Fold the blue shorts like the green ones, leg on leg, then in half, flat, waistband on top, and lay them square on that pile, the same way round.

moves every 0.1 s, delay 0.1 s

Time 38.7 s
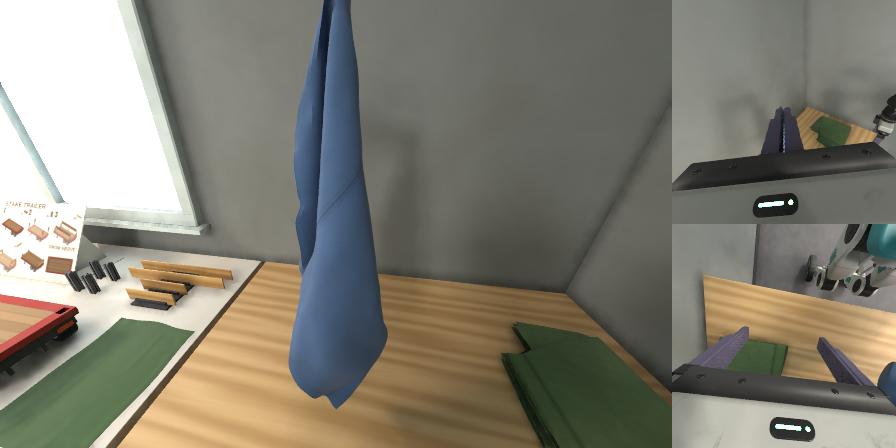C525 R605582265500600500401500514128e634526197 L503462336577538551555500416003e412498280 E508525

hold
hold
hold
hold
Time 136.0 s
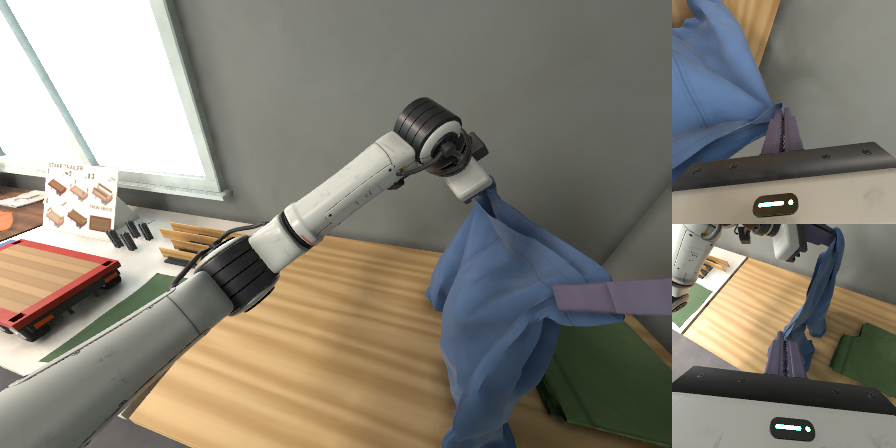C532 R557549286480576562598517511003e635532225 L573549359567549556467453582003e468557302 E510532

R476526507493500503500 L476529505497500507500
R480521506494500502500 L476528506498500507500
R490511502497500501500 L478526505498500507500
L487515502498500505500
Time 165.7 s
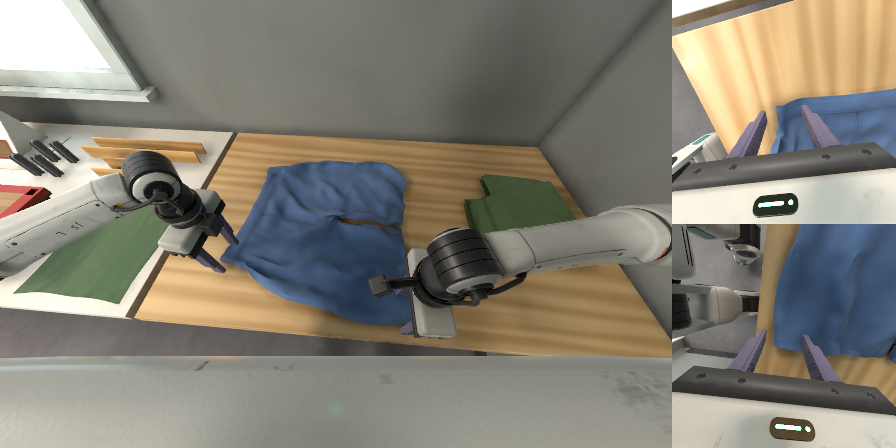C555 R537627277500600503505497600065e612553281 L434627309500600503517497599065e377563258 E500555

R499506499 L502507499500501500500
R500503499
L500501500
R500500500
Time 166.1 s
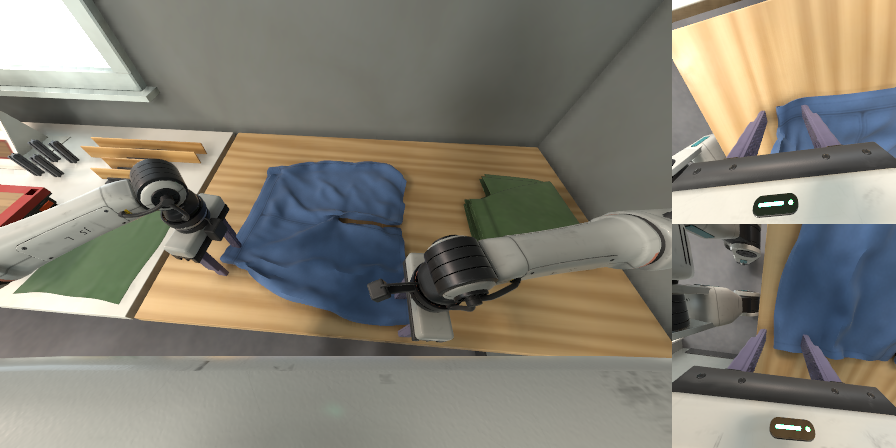C555 R537629276500600503505497600065e611555280 L435630309500600503518497598065e378564258 E500555

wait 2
R500502500 L500502500
R500504500 L500504500
R500505500 L500505500
R500505500 L500504500
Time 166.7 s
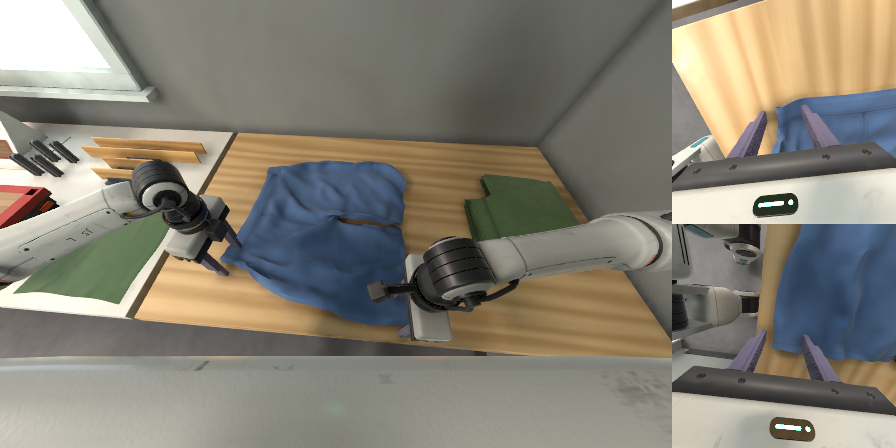C555 R537631276500600503505496600065e611555280 L435631309500600503518497598065e378564257 E500555

R500504500 L500504500
R500504500 L500505500
R500500500 L500500500
hold
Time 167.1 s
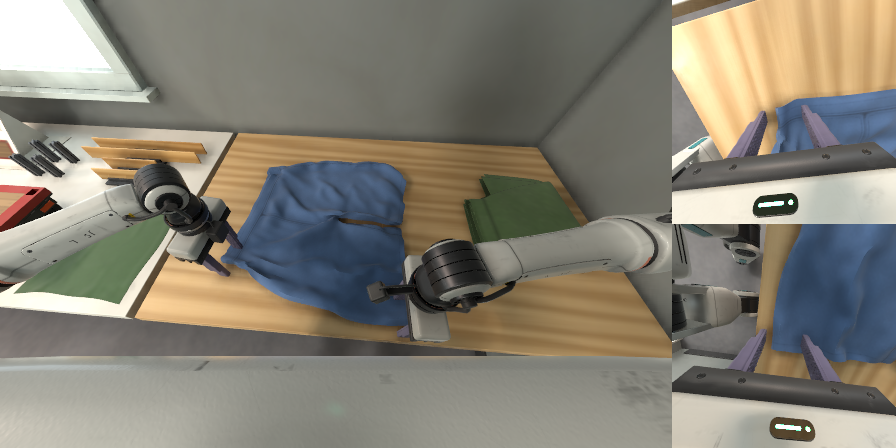C555 R537632276500600504505496600065e611556280 L435632310500600504518496598064e378564257 E500555

hold
hold
hold
hold
R500500500500500500488 L500500500500500500488
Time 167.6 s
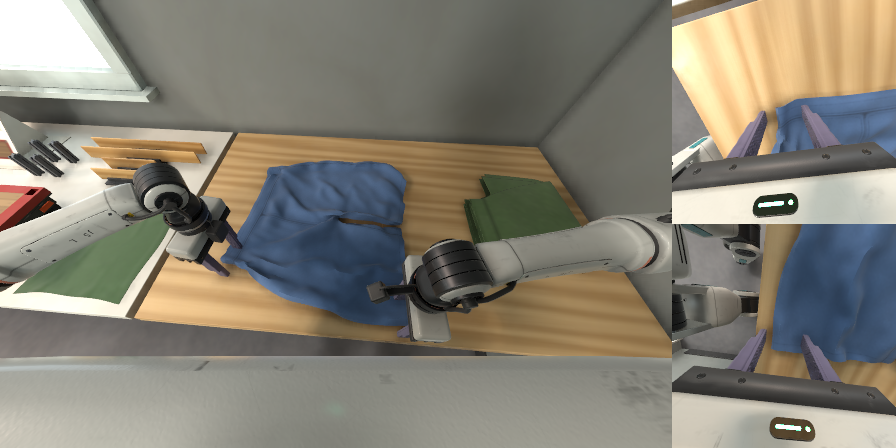C555 R537632276500600504505496600065e611556280 L435631309500600503518497598065e378564257 E500555

hold
L500501500
hold
hold
R500501500
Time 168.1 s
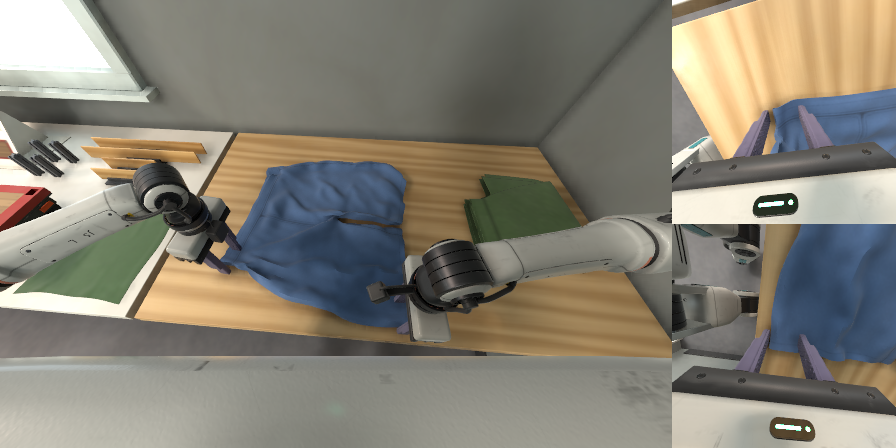C555 R537632276500600504505496600053e611556280 L435631309500600504518496598053e378564257 E500555

R500502500 L500502499
hold
L500503499
hold
hold
R500502500
L500504499
hold
hold
hold
hold
hold
L500503499
hold
hold
L500504499
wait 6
R500501499499500500490 L500503499499501501487
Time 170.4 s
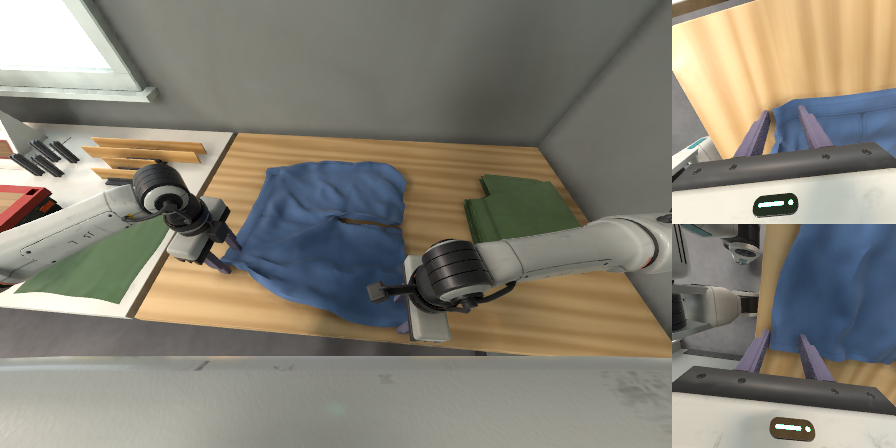C555 R537632276500600504505496600053e611556280 L435632310500600505518495598053e378564257 E500555

R500502500499500500490
R500502500500500500490
hold
R500502499499500500494 L499504498498500500497
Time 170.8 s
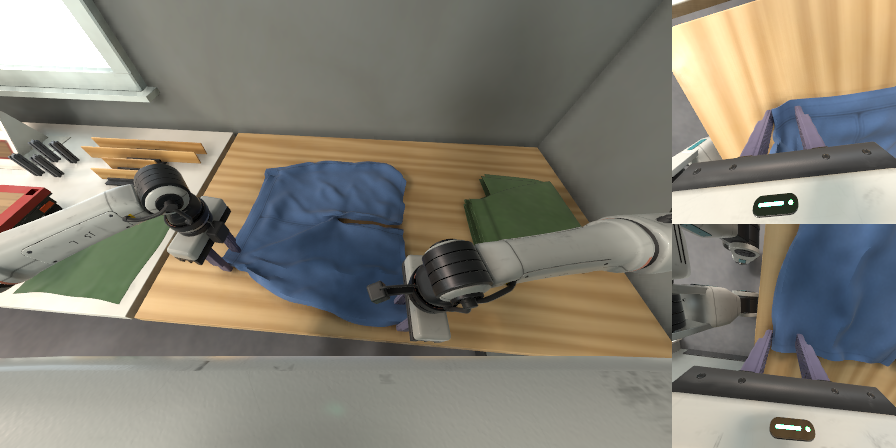C555 R537632277500600504505496600043e611556280 L435632310500600505519495598040e378564257 E500555

hold
hold
hold
R500502499499500500490 L499504498499500500490
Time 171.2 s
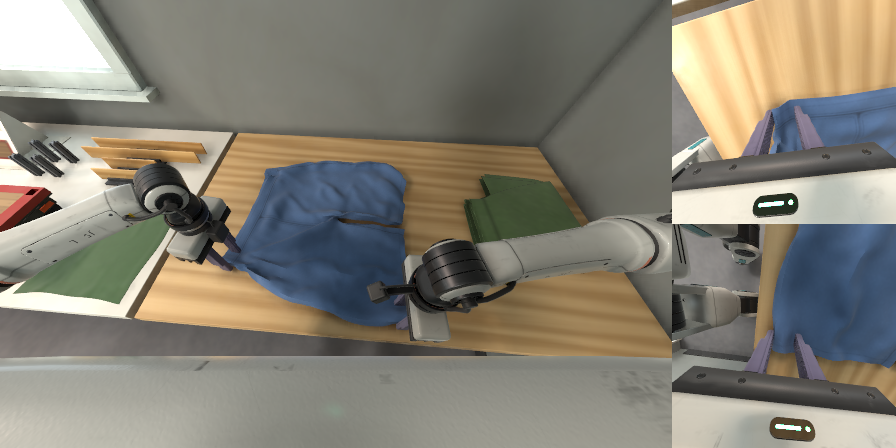C555 R537632277500600504505496600038e611556280 L435632310500600504518496598038e378564257 E500555

R500502499499500500490 L499504498499500500490
R500502499499500500497 L499504498498500501496
hold
hold
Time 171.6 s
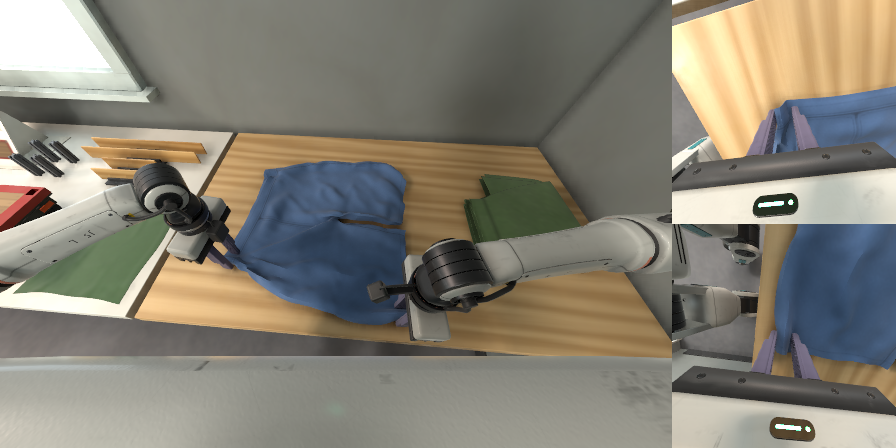C555 R537632277500600504504496600026e611556280 L435632310500600504519496598029e378564257 E500555

hold
R500503499499500500490 L499504498499500500490
R500502499499500500490 L499503498499500500490
R501502499499500500493 L499504498499500501493
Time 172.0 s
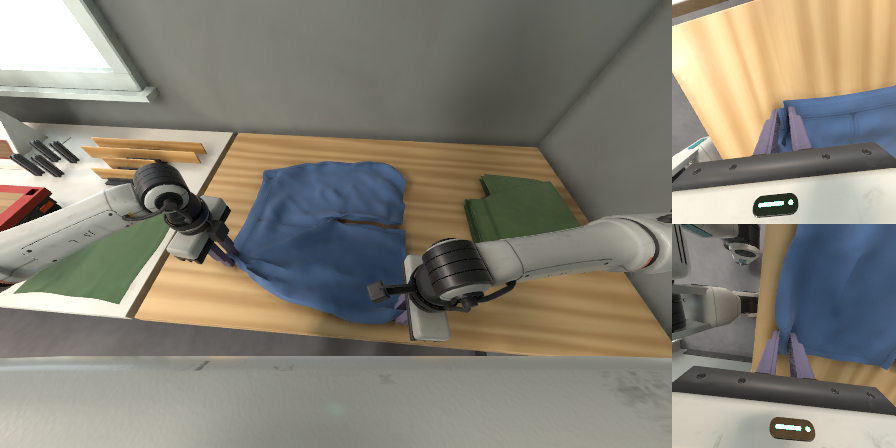C555 R537632277500600504504496600017e611556280 L435631310501600504518496598017e378564257 E500555

L499504498
hold
R500503499
hold
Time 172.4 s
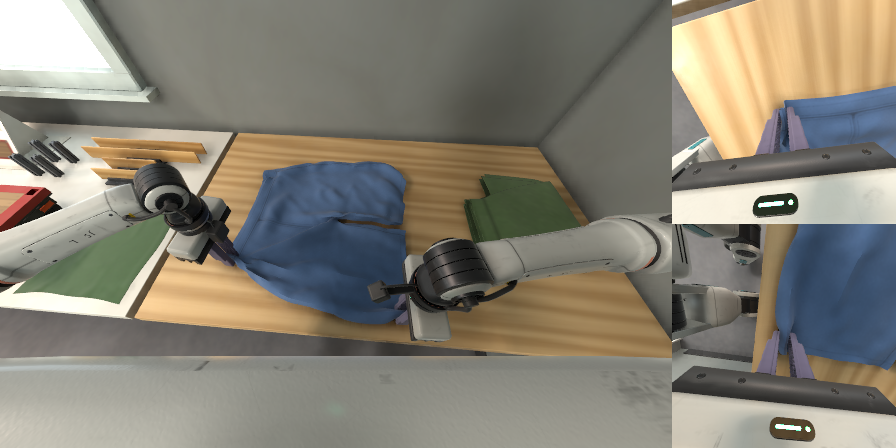C555 R537632277500600503504497600014e612556280 L435631310500600504518496598013e378565257 E500555

hold
R500503499500500500494 L499503498499500500493
R500503499500500500494 L499503498499500500493
L499504499499500500494
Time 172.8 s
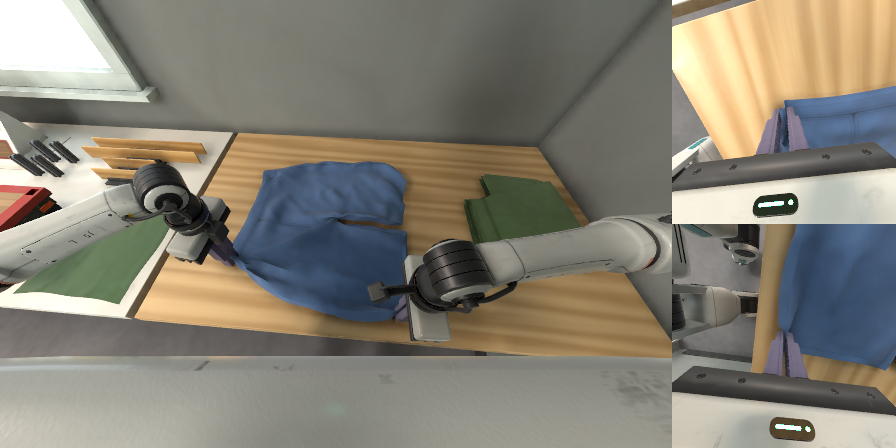C555 R537632277500600504504496600005e612556280 L435631309500600504518496598012e378564257 E500555

hold
L499504499499500501495
R500503499499500500490 L499504499499500501495
L499503499499500500495
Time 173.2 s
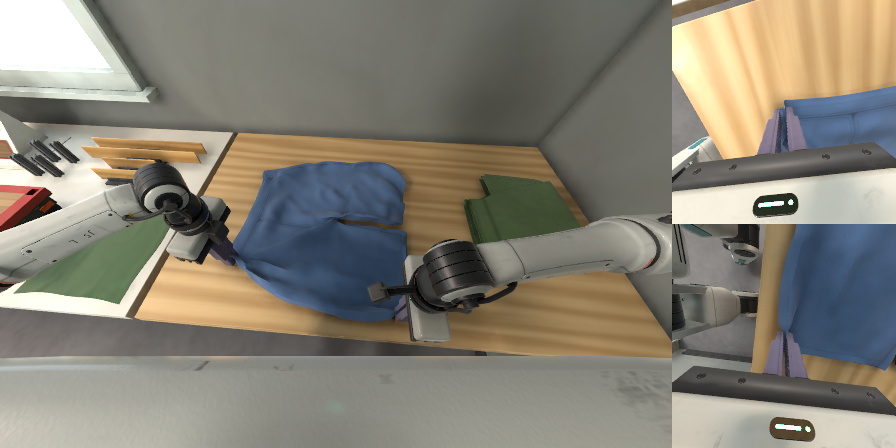C555 R537632277500600504504496600004e611556280 L435631310500600504518496598010e378564257 E500555

L499504499
hold
R501502499 L499504499499500501500
hold
R500503499
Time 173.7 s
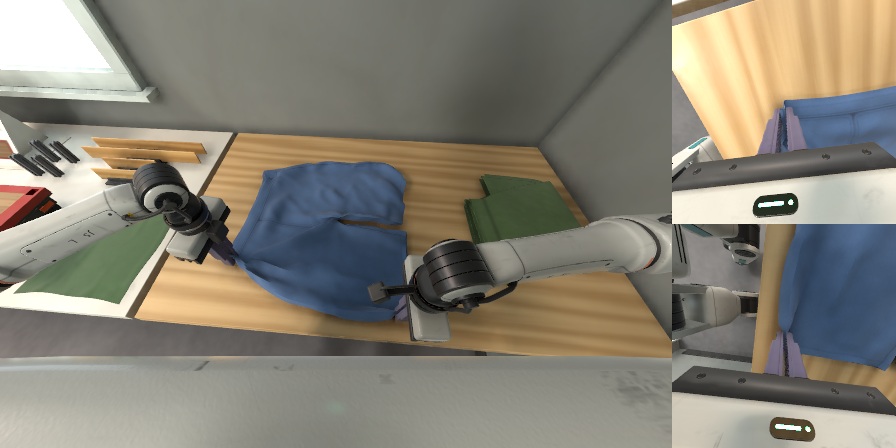C555 R537632277500600504504496600004e612556280 L435631310501600504518496598009e378564257 E500555

R500503499499501499500
hold
hold
R500499499498500500500 L499501498
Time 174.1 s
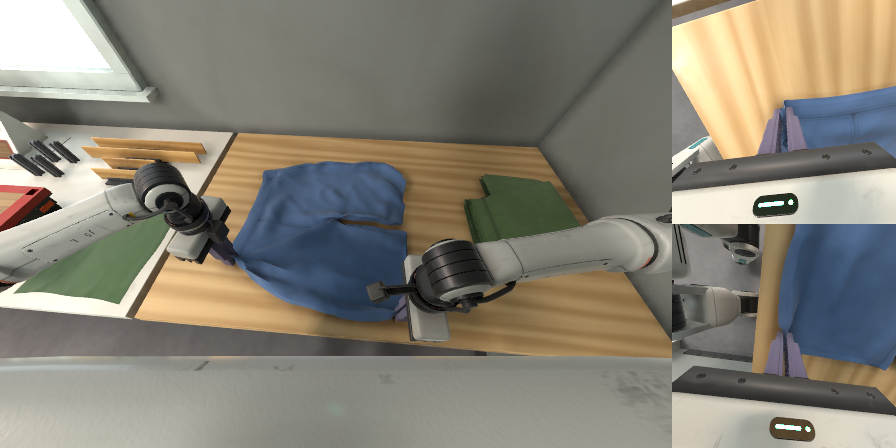C555 R537632277500600504505496600004e611556280 L435631310500600504518496598009e378565258 E500555

R500494498497500500500 L499498497498500500500
R500487499496500500500 L499494496497499500500
R500483499495500500500 L499490495496499501500
R500480499494500500500 L500487495496500501500
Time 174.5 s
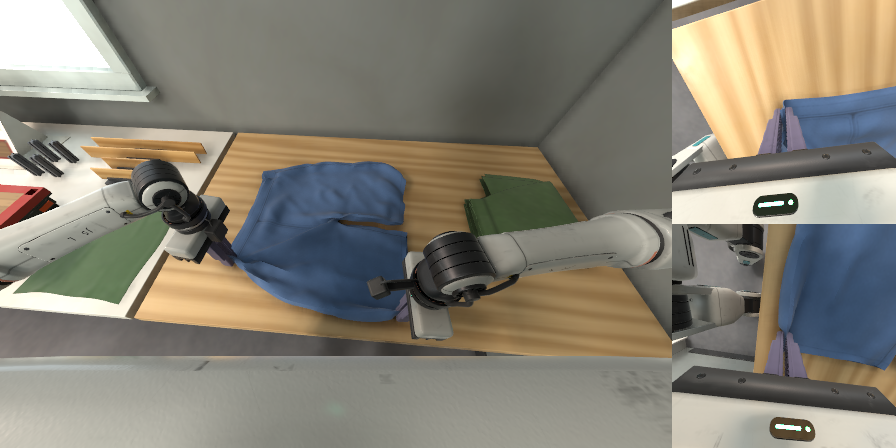C555 R537629276500600500504500600004e612554280 L435630308500600501518499598008e378564258 E500555

R500479499493500501500 L500486495496500500500
R500478499494500501500 L500486495496499500500
R500478498494500500500 L499486495496499501500
R500479498495500500500 L499487494497499501500
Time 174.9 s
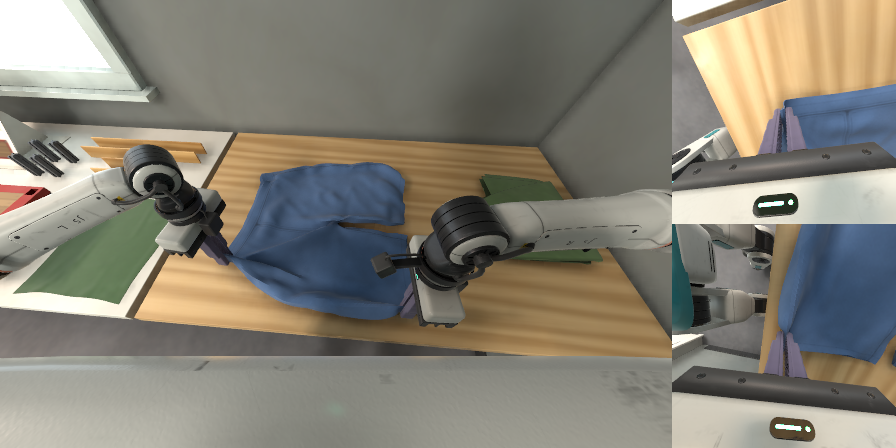C555 R537619275499600491505509599004e613549281 L435624306500600496517504598008e378563260 E500555

R500479499496500500500 L500487494497499500500
R501478499496500500500 L500487494497499500500
R500478499496500500500 L499487494497499500500
R500479499496500500500 L499487493497499500500
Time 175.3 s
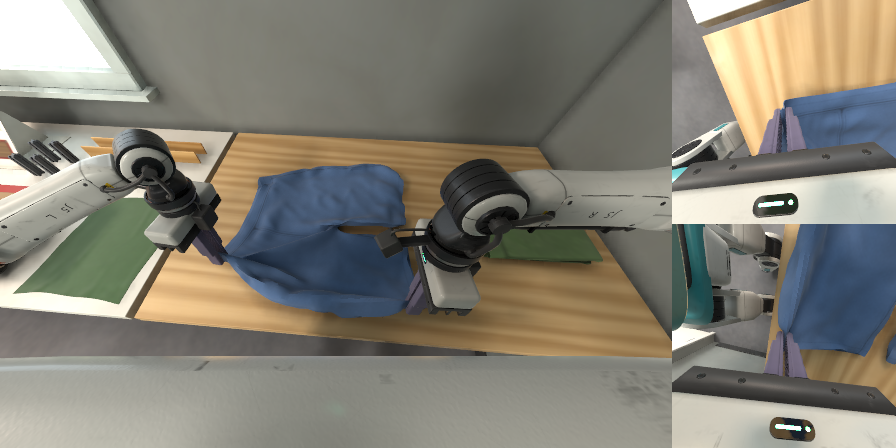C555 R537609275499599485504515599004e613545282 L434618303499600491515509598008e379561261 E500555

R500479499497500500500 L499487493498499501500e497490502
R500479498497500500500 L499488493498499501500e497487503
R499478499496500500500 L500488493497499500500e497489502
R499478499496500500500 L500488493497499500500e497491501
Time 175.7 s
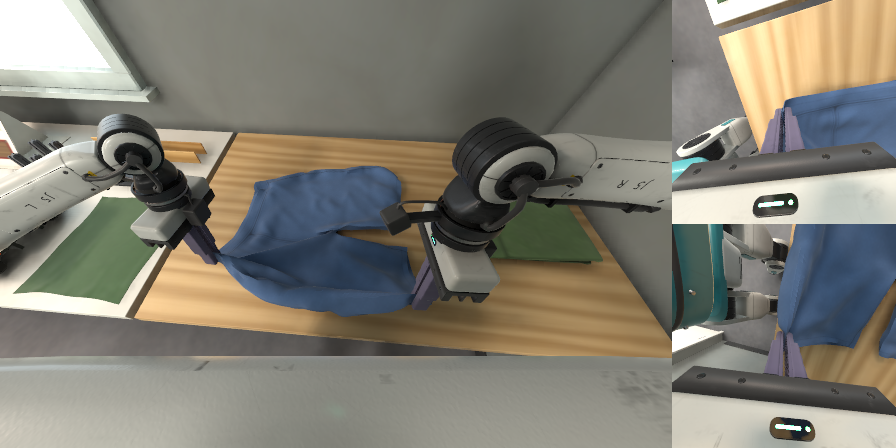C555 R537600274498598480504520598004e613540282 L434612301499599488514512598005e377557262 E500555

R500478499496500499500 L499488493497499500500e498492501
R500480498496500500500 L499488493497499500490e498492501
R500482499497500500500 L499489493e499492501
R500485499498500500500 L500492495498499501500e498493501
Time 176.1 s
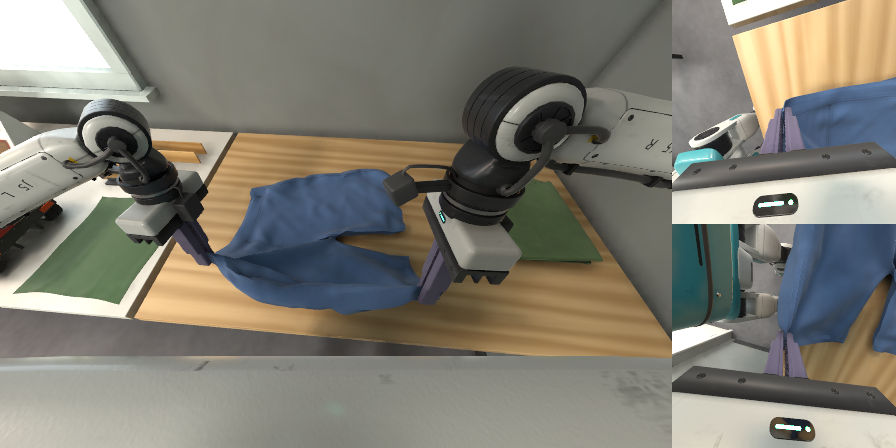C555 R537590274499597474504526597004e612536284 L434607297499599484512516598005e377553262 E500555

R500489499498500500500 L500495496e498492501
L500497498e499497500
R500499500 Le499500499
hold
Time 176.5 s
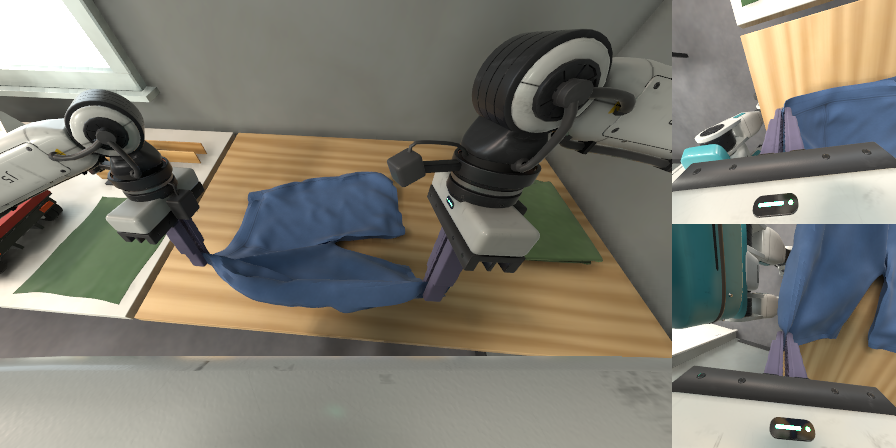C555 R537586274498596472504528596004e611534284 L434604296499598482511518598004e376551262 E500555

hold
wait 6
R500499500
R500496504 L500499502
R501493510501500500500 L500497505e500495503
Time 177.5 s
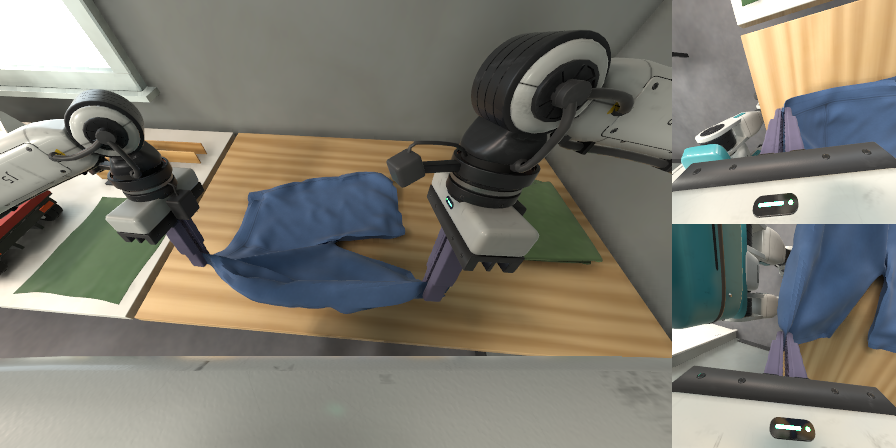C555 R537586274498596472504528596004e611534284 L434605296499598482511518598004e376551262 E500555

R501490516502500500500 L501496508e501493505
R501488521503500499500 L501496510501499500500e502494505
R501487524504500499500 L501496511e503495506
R501488526504500500500e497484501 L501495512500499500500e502492507
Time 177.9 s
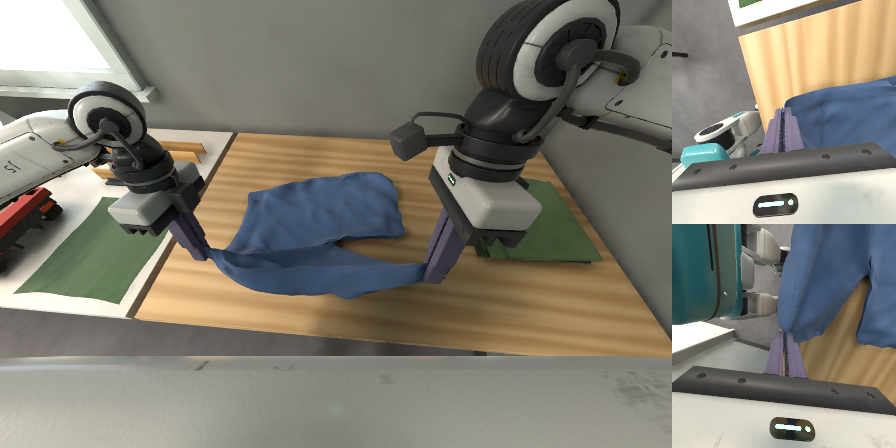C555 R537581280499597475504525597004e610532285 L434603299499598482510518598004e377549265 E500555

R502489527504500500500e498481500 L501495513500499500500e503492508
R502491527504500500500e496486501 L501496514501499500500e505495508
R501494527504499500500 L501497514501499500500e506499508
R501496528504499499500 L501498514e506499508
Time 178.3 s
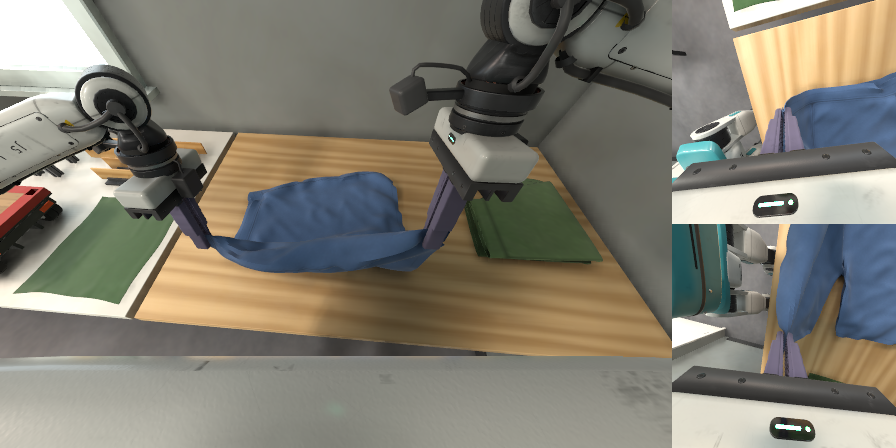C555 R537576292499598480505520598004e609526285 L435601304499598483509517598004e379546268 E500555

R502498528504500499500e495492502 L501499515500499500500e506497508
R502499529504499500500e497489500 L502499515e507495509
R501499529504499500500e496492501 L502498515501499500500e506491508
R502499529505499500500 L501498516501498501500
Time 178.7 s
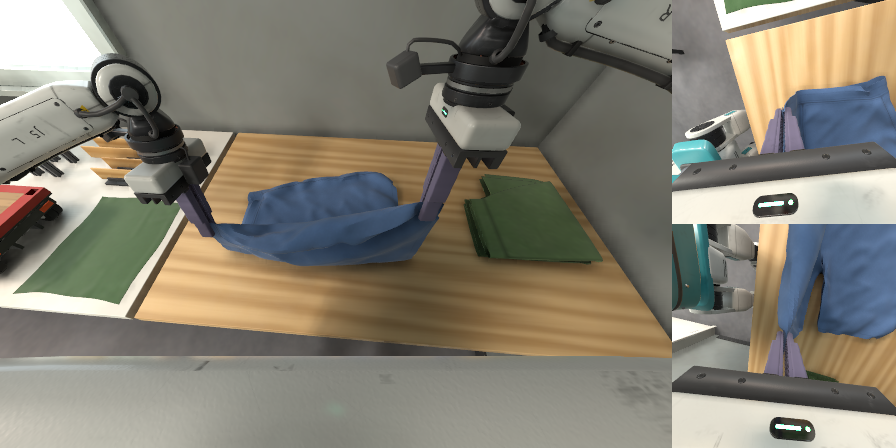C555 R538575305500599485503515599004e607523286 L435600311500598482508518598004e381545272 E500555

R502499529505499500500 L501498517
R502500530504499500500 L501499516
R502500530504499500500 L501500516500499500500
R502500529504499500500 L501500516
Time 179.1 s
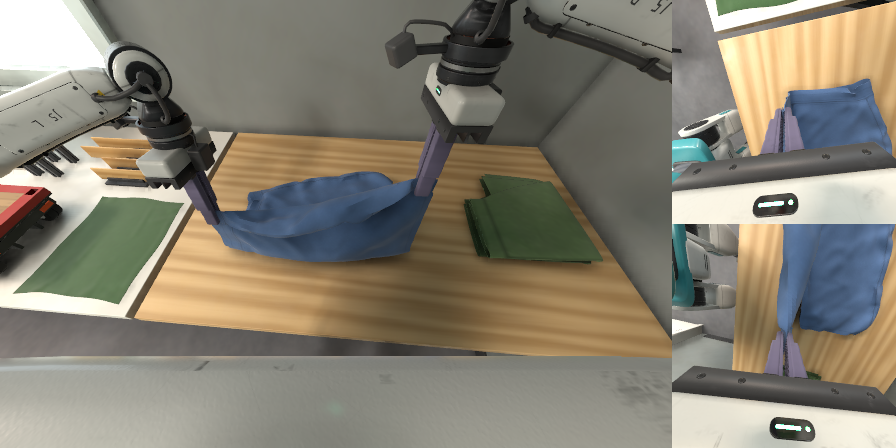C555 R539575318500600491502509600004e603522288 L436600318499598483506517598004e385543276 E500555

R502501528504499500500 L501500516501499500500
R502503528505499500500 L501501517
R501506529505499500500 L502503517501499501500
R501508529504499500500 L502504517501498501500
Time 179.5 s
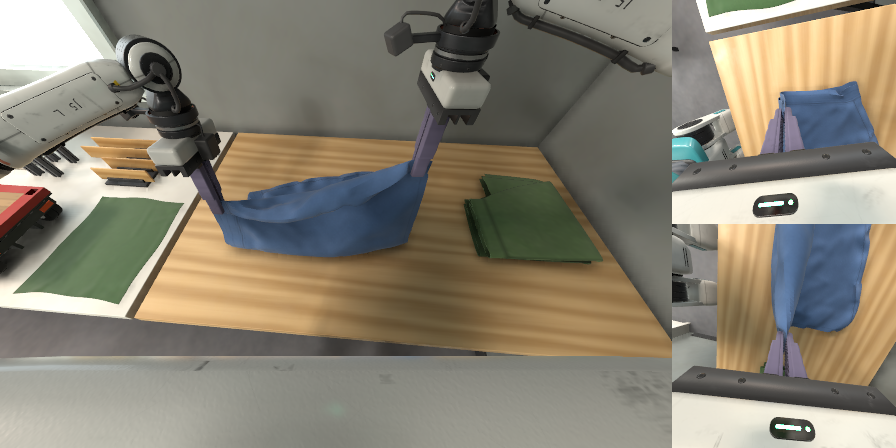C555 R540576330500600496500504600004e600522290 L436600325500599483505517598004e389543280 E500555

R502509528504499500500 L501505517
R502510528505499500500 L501506517501499500500
R502512527504499500500 L501507516
R501513526504499500500 L501507515501499500500
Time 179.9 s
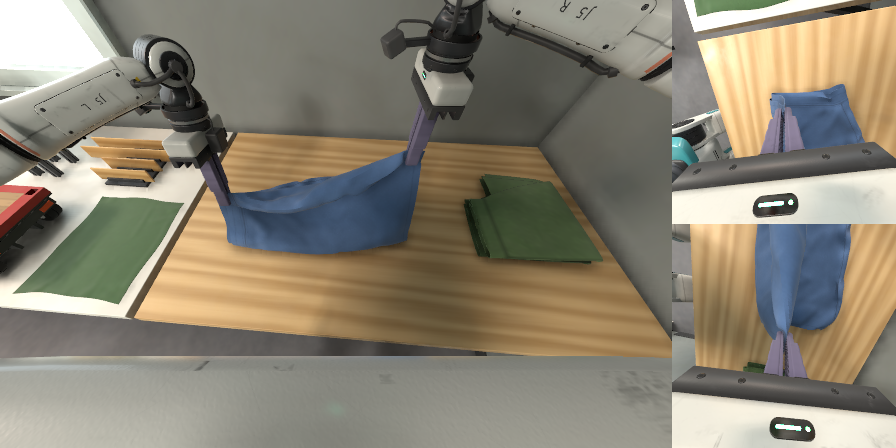C555 R540580343500600502499498600004e596524293 L437602333499599483502517599004e393543284 E500555

R501513525504499500500 L501507515
R501514524504499500500 L501507514501499500500
R502515523504499500500 L501508513501499501500
R501516522504499501500 L501510513501499501500
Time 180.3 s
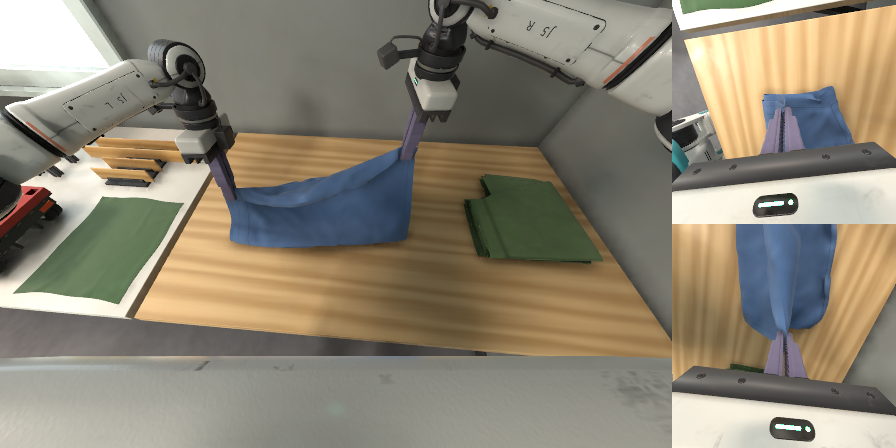C555 R541586354500600507497493600004e592527295 L437605340500599484501516599004e398544287 E500555

R502519522504499501500 L501511513501499500500
R502520522504499500500 L501511512502499500500
R501521520504499500500 L501512511
R501522519504499500500 L501513511501499500500
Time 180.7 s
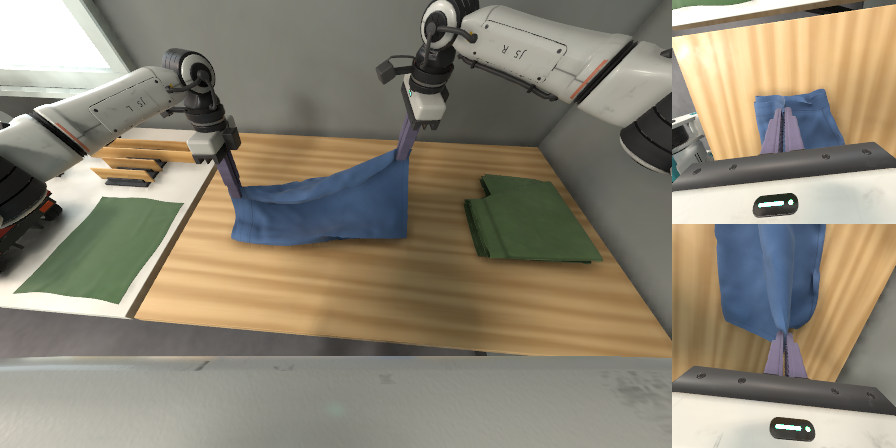C555 R541594364499599511496489599004e588531297 L438610345499599485500515599004e402545289 E500555

R501523518504499500500 L500513510
R501522517504499500500 L501512509501499500500
R501523515504499500500 L500512507501498500500
R501523514503498500500 L500512507
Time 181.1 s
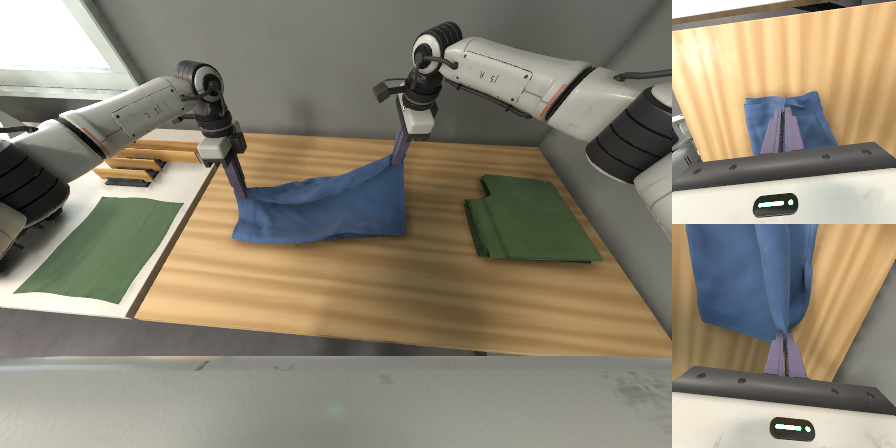C555 R542604372498599516494484598004e584536298 L438616349500599486498514599004e406547291 E500555

R501524514503498500500 L500512507501499501500
R501524513503499500500 L500512506501498501500
R501524511503499500500 L501511505
R500522509503499500500 L501510504501499500500
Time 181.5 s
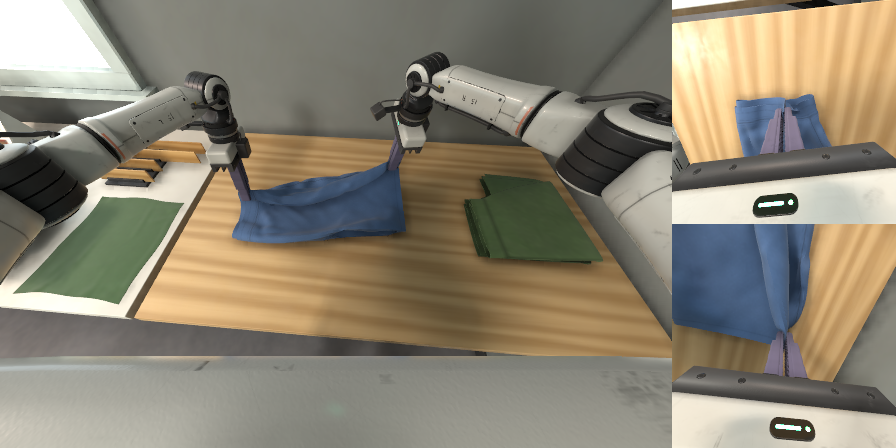C555 R542615378498598520492480598004e580542299 L438621352499599487496513599004e409549292 E500555

R500518507503499500500 L500508503501499500500
R501513505 L500506502
R500507502
R500502501501500500500
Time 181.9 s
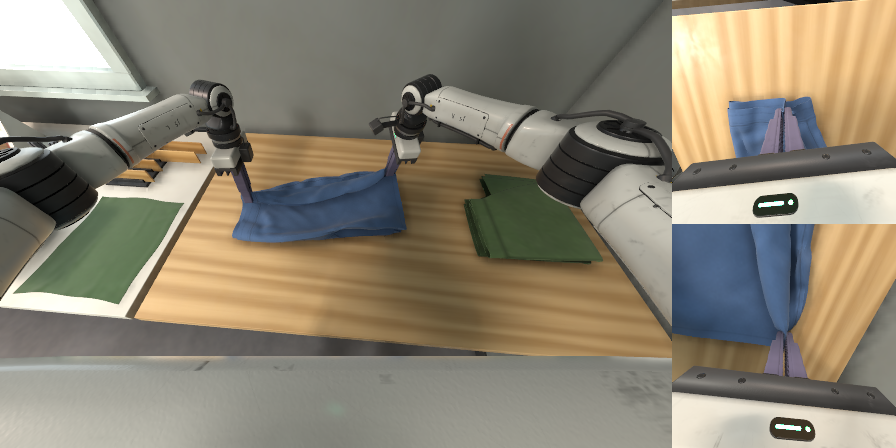C555 R542623381497597523491477597004e578546299 L438625354499599488494512599004e410551293 E500555

R500500500 L500500500
hold
hold
hold
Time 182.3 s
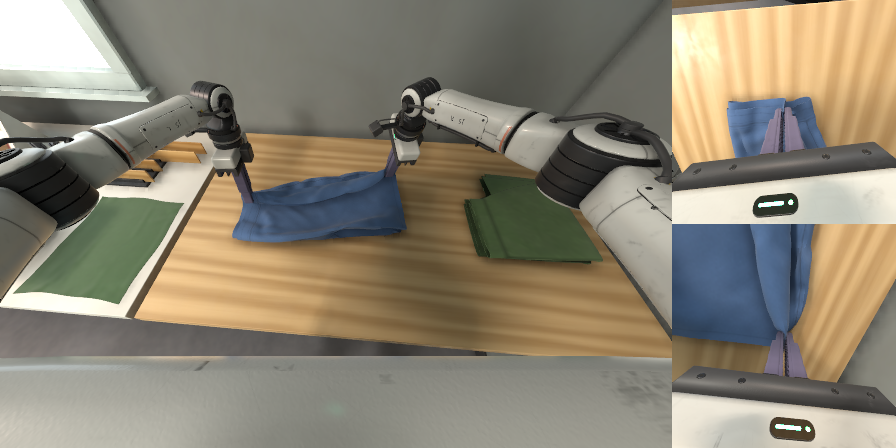C555 R542624381497597524491476597004e578546299 L438625354499599488494512599004e411551293 E500555

R500499502501500500513 L500500502500500500513
R500499504502500501531 L500500504500499500530
R500499505502500501500 L500500505
R500499505502500501536 L501500505500500500535
R499498506503500500500 L501500505501500500500
